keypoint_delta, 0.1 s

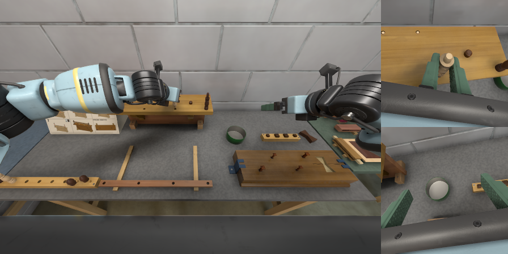R 323 283 363, -6 67 74, 100 0 8, 110. L -73 314 474, 23 63 74, 96 -1 -29, 17. Base. Head 0 47. Camera 1399, 0 73 68, 100 0 0

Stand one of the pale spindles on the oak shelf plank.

R500500500 L502507497487501504506501498 B500500500
